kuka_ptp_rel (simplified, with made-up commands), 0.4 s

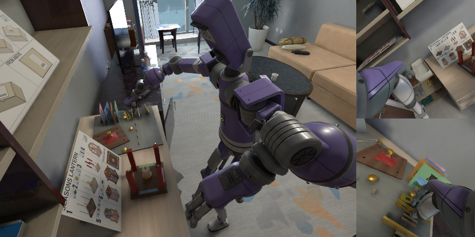R joints 77 63 -93 59 103 -26 -14, 527 -491 50, 0 0 -100, 100 4 0, 11, tips 15 34 125, 23 59 126, 6 60 125, -10 40 66. L joints 86 107 -39 103 103 -86 2, 300 500 463, 0 0 -100, -100 0 0, 96, tips 15 12 123, 21 -106 124, 4 -106 125, -13 -107 122. Torso joints 518. Base. Camera 414 689 893, -15 -76 -63, -97 23 -4

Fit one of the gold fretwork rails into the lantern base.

R: PTP_REL {A1 -1.41, A2 -0.81, A3 0.77, A4 -1.35, A5 1.20, A6 0.59, A7 -1.61}
R: GRIP(10.9)
